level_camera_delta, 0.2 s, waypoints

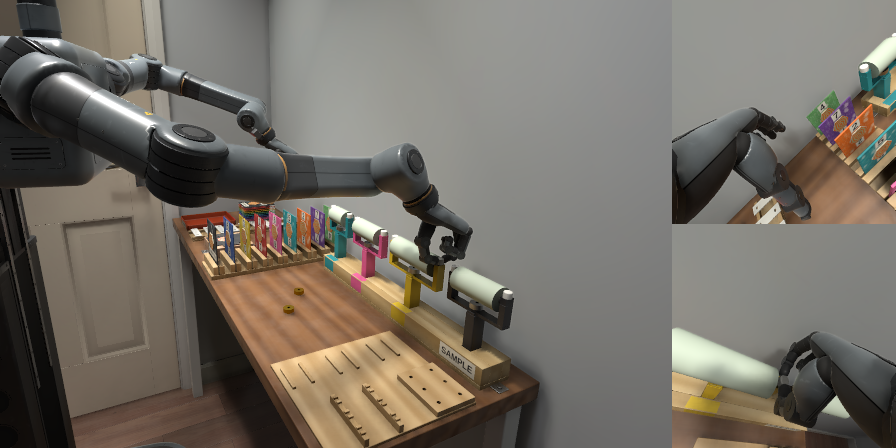R 210 314 777, 0 100 1, 98 0 21, 4, tips 16 31 108, 25 57 110, 6 45 64, -13 42 57. L -151 268 1354, 0 100 0, -95 0 -30, 96, tips 17 13 122, 29 -106 123, 6 -107 125, -18 -107 121. Base. Camera 476, 0 29 96, 100 -2 0

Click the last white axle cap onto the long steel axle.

R500501500500500500503t500497500i500503500m500500500r500499500 L500500500 B500500500
